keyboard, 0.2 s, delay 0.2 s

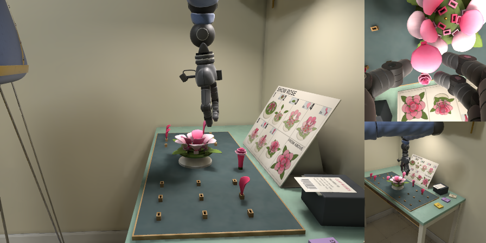R 90 182 810, 10 99 3, 22 -5 97, 35, tips 0 -30 176, 15 32 178, -15 24 176. Base. Camera 1174, 0 23 97, 100 2 0

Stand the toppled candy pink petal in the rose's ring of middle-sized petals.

> d1 f4 w14 j1 x15
